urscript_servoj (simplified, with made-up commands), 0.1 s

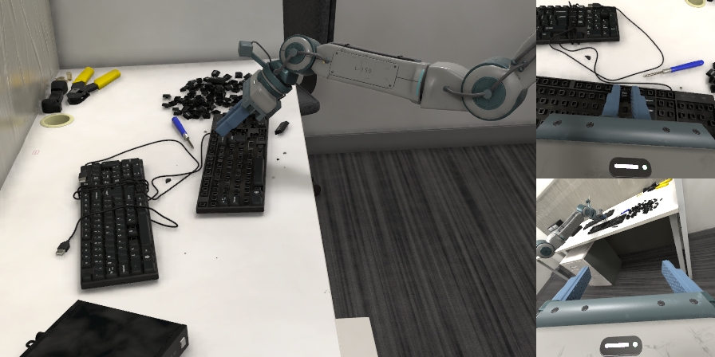R joints 2 50 101 -65 60 -44, 548 -343 952, 43 85 -30, 76 -52 -39, 110. L joints 39 15 56 -14 -54 -145, 821 491 818, 60 44 -67, 58 -81 0, 16. Torso joints 736. Camera -179 1708 1519, 53 -71 -46, -82 -58 -4
right: servoj([0.0340, 0.8783, 1.7561, -1.1323, 1.0485, -0.7758])
right: rq_move(0)
left: servoj([0.6868, 0.2580, 0.9701, -0.2433, -0.9363, -2.5354])
left: rq_move(217)
set_torso([0.736])

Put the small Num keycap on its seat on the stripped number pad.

right: servoj([0.0337, 0.8785, 1.7562, -1.1315, 1.0485, -0.7764])
left: servoj([0.8165, 0.1486, 0.7444, -0.3947, -0.8518, -2.4537])
left: rq_move(225)
